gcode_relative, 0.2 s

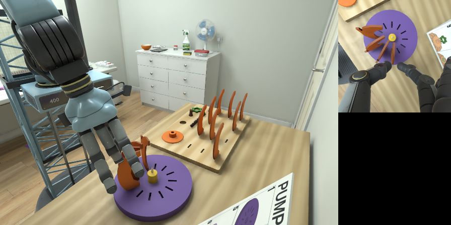R 666 -85 163, 19 21 -96, 91 -40 9, 12, tips 0 -19 176, 30 122 160, 0 16 178, -30 120 161. Camera 1031 -282 475, -60 66 -46, 74 67 -1

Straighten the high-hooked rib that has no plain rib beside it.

G91 G1 X-3.5 Y9.4 Z19.2 A-0.1 B-0.2 C-6.9 S12.4
M100 (index) 0.0 1.5 -0.8
